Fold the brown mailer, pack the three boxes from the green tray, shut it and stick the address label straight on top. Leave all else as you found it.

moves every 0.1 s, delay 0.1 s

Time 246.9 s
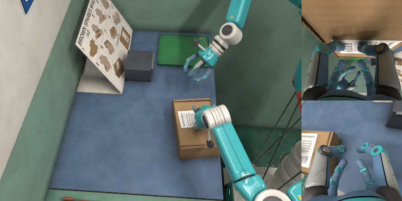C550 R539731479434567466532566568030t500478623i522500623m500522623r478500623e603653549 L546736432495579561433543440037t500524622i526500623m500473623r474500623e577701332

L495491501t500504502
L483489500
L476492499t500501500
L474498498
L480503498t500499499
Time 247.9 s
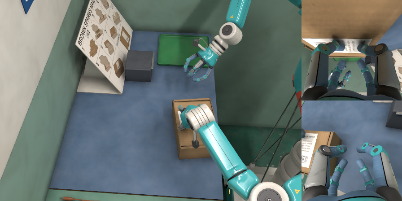C550 R539731479434567466532566568030t500478623i522500623m500522623r478500623e603653549 L534735431496579561433543440037t500524622i527500623m500473623r474500623e575700337

L502485497
L501473491
L505468480
L512470467t500499500
L516472458
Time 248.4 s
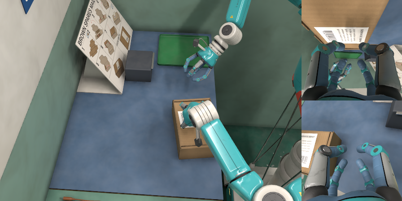C550 R539731479434567466532566568030t500478623i522500623m500522623r478500623e603653549 L536723423496579561433544439041t500527623i527500623m500473623r474500623e576694329

L518473455e517485458
L515480466
L508490484
hold
hold
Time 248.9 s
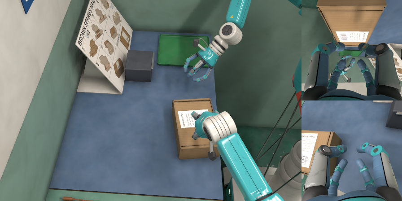C550 R539731479434567466532566568030t500478623i522500623m500522623r478500623e603653549 L542715409496579562433544440040t500526623i527500623m500473623r474500623e582690316

hold
hold
hold
R502498500
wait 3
L504494491
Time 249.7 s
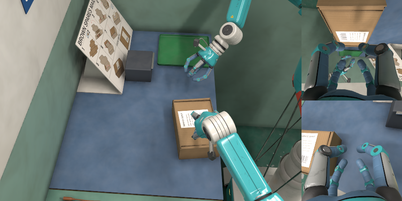C550 R540730479434567466532566568030t500478623i522500623m500522623r478500623e603653549 L542715409496579562433544440040t500526623i527500623m500473623r474500623e582690316

L507490484
L506492487
hold
hold
L501499501
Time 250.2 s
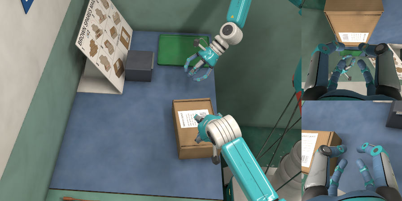C550 R540730479434567466532566568030t500478623i522500623m500522623r478500623e603653549 L543713404496579562434544440040t500526623i527500623m500473623r474500623e584689312

hold
hold
hold
hold
hold
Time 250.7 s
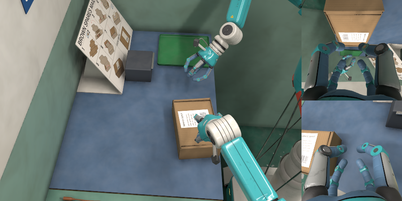C550 R540730479434567466532566568030t500478623i522500623m500522623r478500623e603653549 L543713404496579562434544440040t500526623i527500623m500473623r474500623e584689312

hold
hold
hold
hold
hold
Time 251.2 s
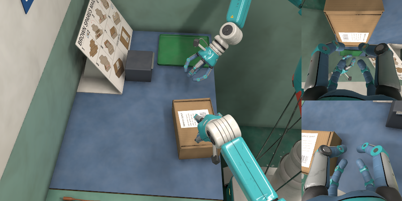C550 R540730479434567466532566568030t500478623i522500623m500522623r478500623e603653549 L543713404496579562434544440040t500526623i527500623m500473623r474500623e584689312

done
